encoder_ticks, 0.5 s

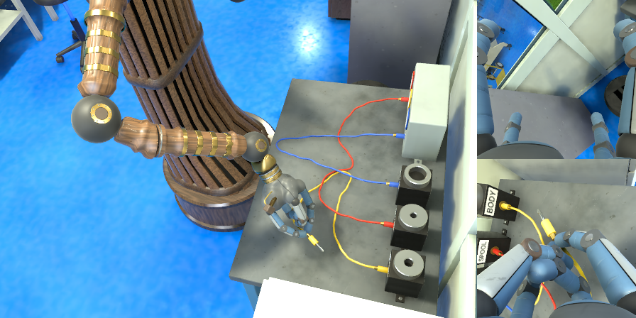R joints 77 71 -131 102 5 -54 -78, 649 -534 112, 60 -33 -73, -64 36 -68, 0, tips 0 19 149, 10 0 176, 0 -24 109, -6 0 173. L joints 42 -1 -1 138 31 -88 64, 576 481 400, 83 5 -56, 5 -100 -1, 195, tips 0 110 179, 110 0 179, 0 -110 179, -110 0 179. Torso joints 517. Camera 886 -1081 1282, -36 49 -80, 90 41 -15
2927,2851,558,3205,2103,1435,1161,0,0,19,149,10,0,176,0,-24,109,-6,0,173,2527,2033,2040,3617,2398,1052,2779,195,0,110,179,110,0,179,0,-110,179,-110,0,179,517

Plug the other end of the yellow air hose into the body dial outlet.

2906,2869,578,3353,2058,1336,1139,0,0,24,145,-7,0,165,0,-26,113,10,0,161,2526,2032,2039,3617,2398,1053,2778,195,0,110,179,110,0,179,0,-110,179,-110,0,179,518
